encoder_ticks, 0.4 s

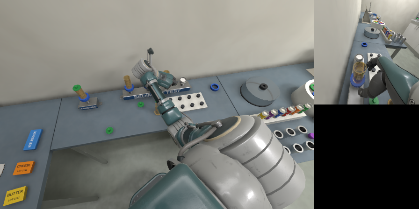R joints 21 13 4 88 -35 -113 124, 493 -416 114, 29 -31 -91, -74 -67 -1, 64, tips 14 7 125, 24 85 126, 6 86 125, -10 40 64, -22 40 56. Torso joints 762. Base. Head -38 58. Camera 108 -47 710, 42 -33 -85, -62 -78 0
2282,2194,2098,3049,1648,765,3461,64,14,7,125,24,85,126,6,86,125,-10,40,64,-22,40,56,762,0,0,2048,1612,2702

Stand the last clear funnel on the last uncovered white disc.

2223,2151,2104,3193,1605,733,3263,62,14,8,125,24,85,125,6,85,125,-10,40,65,-21,39,59,762,0,0,2048,1613,2702
